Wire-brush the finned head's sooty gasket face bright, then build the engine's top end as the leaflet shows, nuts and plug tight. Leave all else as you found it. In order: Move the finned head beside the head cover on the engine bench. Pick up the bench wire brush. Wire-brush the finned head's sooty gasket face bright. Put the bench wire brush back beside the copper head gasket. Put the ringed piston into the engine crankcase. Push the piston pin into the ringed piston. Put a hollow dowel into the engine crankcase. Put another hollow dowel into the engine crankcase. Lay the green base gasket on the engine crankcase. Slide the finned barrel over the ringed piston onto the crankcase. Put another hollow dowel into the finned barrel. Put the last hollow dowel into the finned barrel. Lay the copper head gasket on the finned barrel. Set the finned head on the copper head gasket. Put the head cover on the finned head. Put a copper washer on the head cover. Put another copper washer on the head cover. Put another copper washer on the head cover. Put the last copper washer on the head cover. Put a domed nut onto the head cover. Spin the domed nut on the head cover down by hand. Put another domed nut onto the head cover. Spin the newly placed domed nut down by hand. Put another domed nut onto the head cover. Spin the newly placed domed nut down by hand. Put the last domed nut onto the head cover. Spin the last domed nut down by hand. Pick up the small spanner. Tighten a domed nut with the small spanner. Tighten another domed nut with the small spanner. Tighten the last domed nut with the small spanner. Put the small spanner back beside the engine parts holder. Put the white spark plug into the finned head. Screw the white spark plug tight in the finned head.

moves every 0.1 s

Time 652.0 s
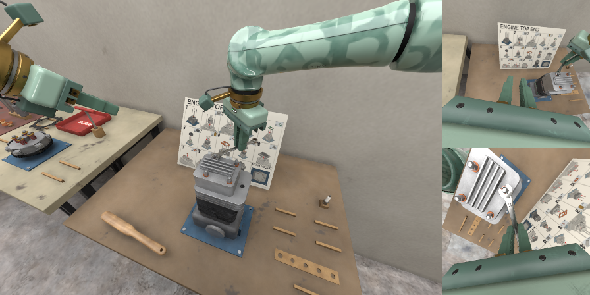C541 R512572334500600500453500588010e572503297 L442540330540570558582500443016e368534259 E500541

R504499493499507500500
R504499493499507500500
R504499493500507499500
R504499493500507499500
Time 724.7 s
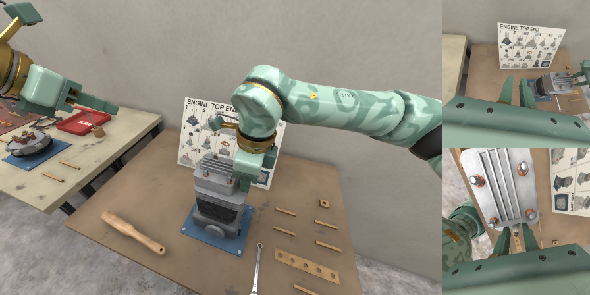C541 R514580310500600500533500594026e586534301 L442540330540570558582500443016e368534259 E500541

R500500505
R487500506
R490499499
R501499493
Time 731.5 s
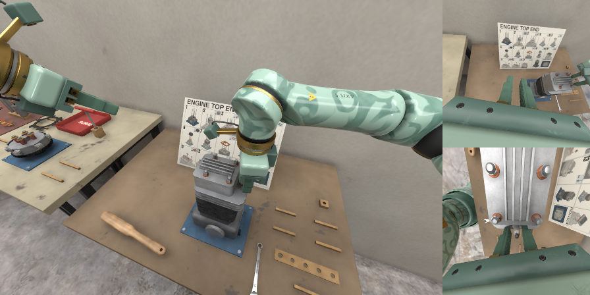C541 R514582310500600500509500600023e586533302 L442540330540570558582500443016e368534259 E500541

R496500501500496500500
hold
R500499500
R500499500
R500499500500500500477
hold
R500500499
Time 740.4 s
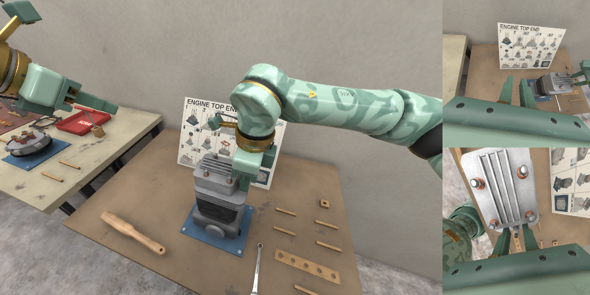C541 R514580310500600500533500594026e585534302 L442540330540570558582500443016e368534259 E500541

R512499500
R500500506
R488500508
R490500501
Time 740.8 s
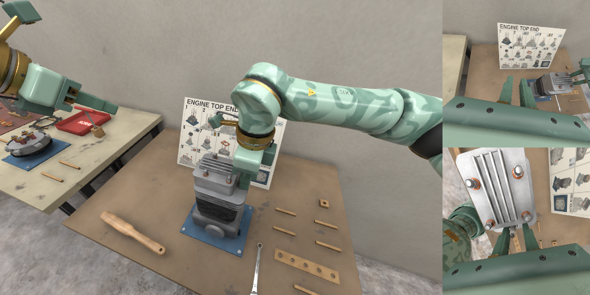C541 R513580312500600499533500594026e585533302 L442540330540570559582500443016e368534259 E500541

R500499495
R510499495
R512499500
R500500505
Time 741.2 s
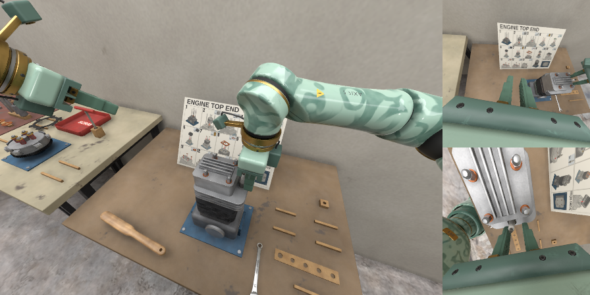C541 R516580311500600500533500594026e587533301 L442540330540570558582500443016e368534259 E500541

R487500506
R490500500e491503503
R499499495e501505500
R510500495
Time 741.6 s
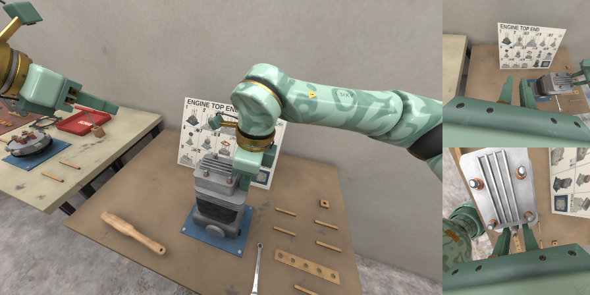C541 R514580311500600500533500594026e585534302 L442540330540570558582500443016e368534259 E500541

R512500500
R500499504
R486500504
R489500498
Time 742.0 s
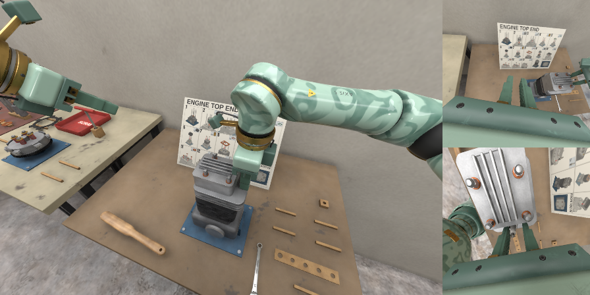C541 R514580312500600499533501594026e585534302 L442540330540570558582500443016e368534259 E500541

R499500494
R510499495
R514499499
R510500501
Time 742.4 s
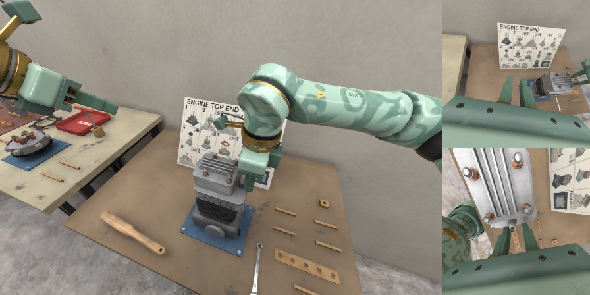C541 R517580310500600500533500594026e587534301 L442540330540570558582500443016e368534259 E500541

hold
hold
hold
R490499503
R483499505
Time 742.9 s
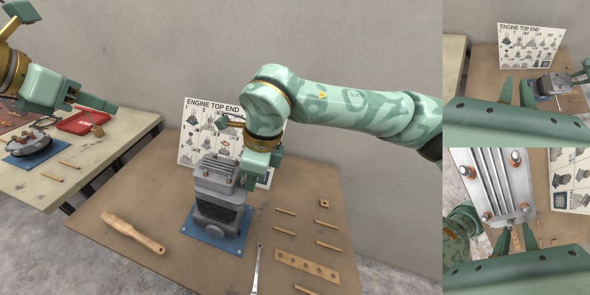C541 R516580311500600500533500594026e587534301 L442540330540570558582500443016e368534259 E500541

R489499499
R501499493
R511499494
R514500500
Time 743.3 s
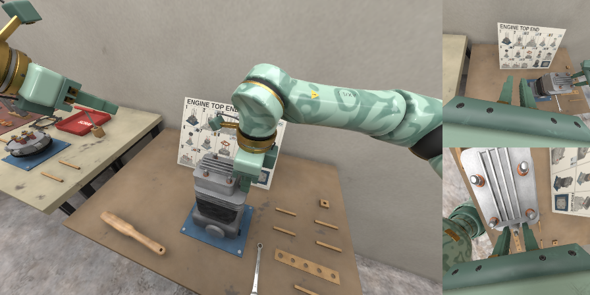C541 R515580310500600500533500594026e586534302 L442540330540570558582500443016e368534259 E500541

R509500502
hold
hold
hold
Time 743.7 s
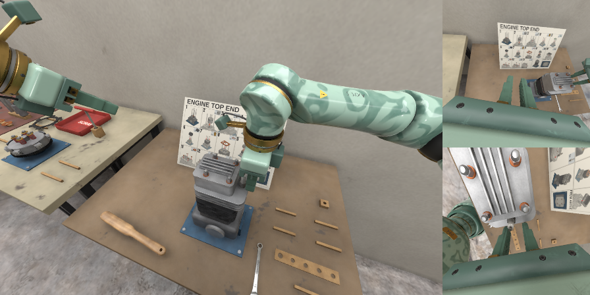C541 R517580311500600500533500594026e588534301 L442540330540570558582500443016e368534259 E500541

R500501497500493500500
R499503496500486500497
R495503498500483500500
R491502501500484499500
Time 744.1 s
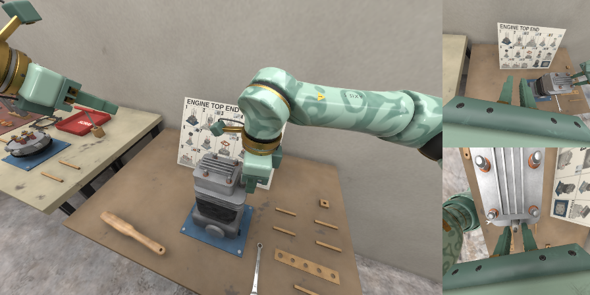C541 R516581310500600500515500599023e588533301 L442540330540570558582500443016e368534259 E500541

R491501502500488499500
R493500502500493500500
R496499501500496501500
hold
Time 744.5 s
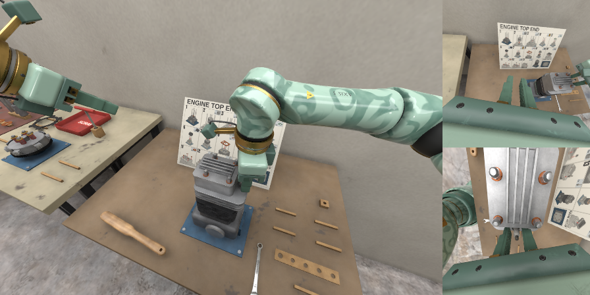C541 R513581311500600500505500600023e585532302 L442540330540570558582500443016e368534259 E500541

hold
R500500500500500500477
hold
hold
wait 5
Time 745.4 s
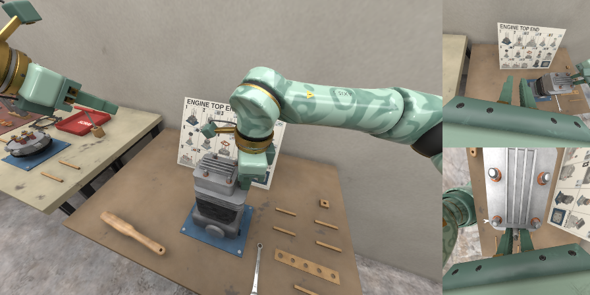C541 R513581311500600500505500600015e585532302 L442540330540570558582500443016e368534259 E500541

R500500498500507500500
R500500498500513500500
R500500497500516500500
R500500497500518500500
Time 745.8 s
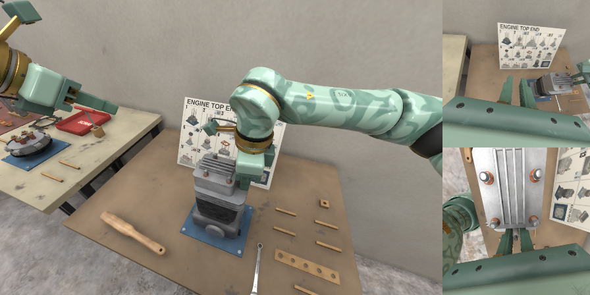C541 R513581311500600500519500598015e585533302 L442540330540570558582500443016e368534259 E500541

R500500497500518500500e498508501
R500500497500517500500
R499500497499513501500
R500499499500498500500
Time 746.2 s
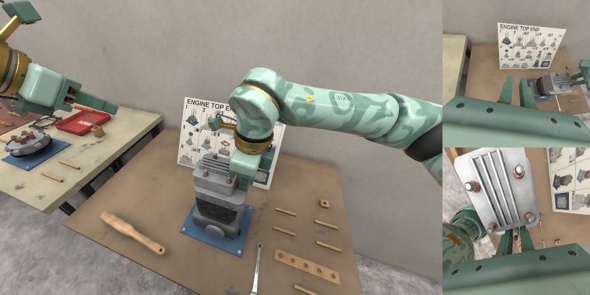C541 R513581310500600500540500592016e584535302 L442540330540570558582500443016e368534259 E500541

hold
hold
hold
hold
R499499498500509500500
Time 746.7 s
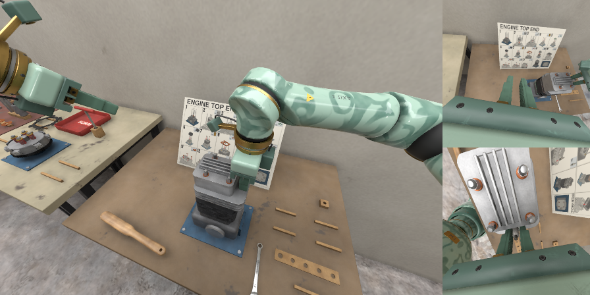C541 R513581310500600500534500594015e584535302 L442540330540570558582500443016e368534259 E500541

R499500497500517501500
R499500497500514501500
hold
hold
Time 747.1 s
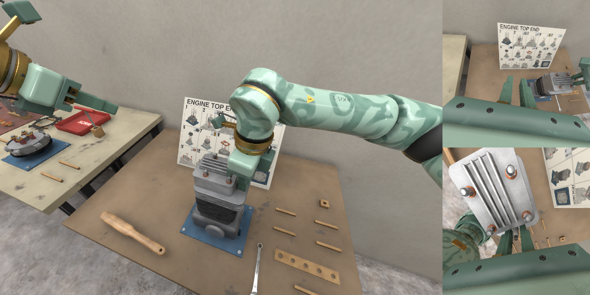C541 R513581310500600501548500588016e584536302 L442540330540570558582500443016e368534259 E500541

R500499499500500500500
hold
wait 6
R500499499500500500510
R500499498500501500504
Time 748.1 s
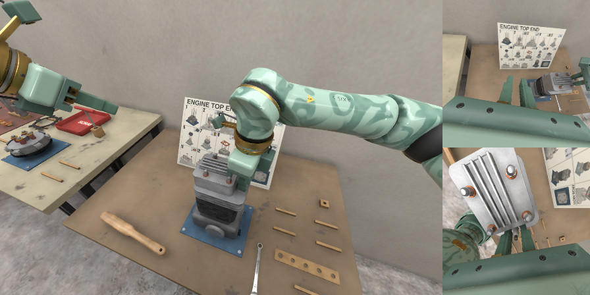C541 R513581310500600501547500588027e584536302 L442540330540570558582500443016e368534259 E500541

R500500498
R500500498500501500500
hold
hold
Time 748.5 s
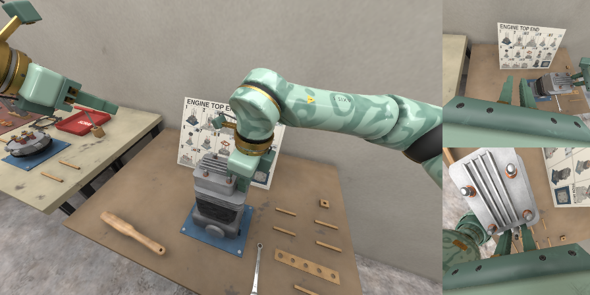C541 R513581310500600501548500587021e584536302 L442540330540570558582500443016e368534259 E500541

R500500499500497500500
R504499496
R512497492
R519490489
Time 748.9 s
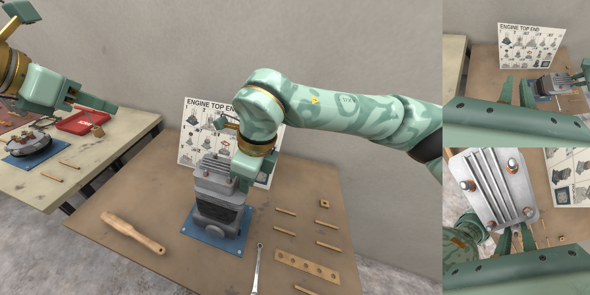C541 R515581309500600501546500589020e587536301 L442540330540570558582500443016e368534259 E500541

R522481487
R519473488
R515468490499499499530
R509467487
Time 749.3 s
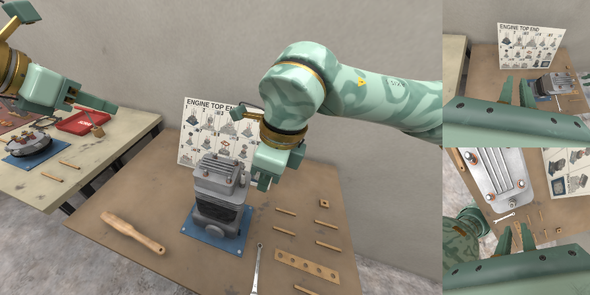C541 R522573305499600501546500589020e594530298 L442540330540570558582500443016e368534259 E500541

R504471479500500500500
R501479479
R501488485
R500495493
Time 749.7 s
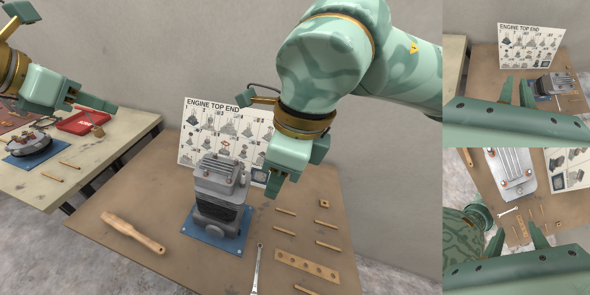C541 R524562298499600501546499589050e594524297 L442540330540570558582500443016e368534259 E500541

hold
hold
hold
hold
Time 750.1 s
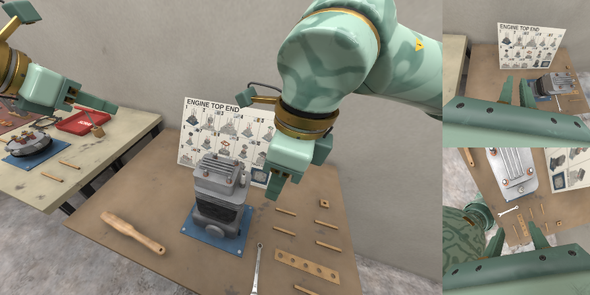C541 R524561297500600501546500589050e594524297 L442540330540570558582500443016e368534259 E500541

hold
hold
hold
hold
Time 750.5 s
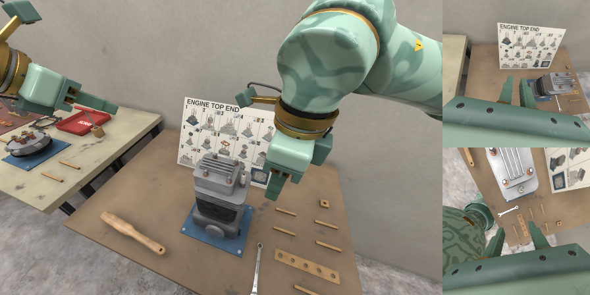C541 R524561297500600501546500589050e594524297 L442540330540570558582500443016e368534259 E500541

done
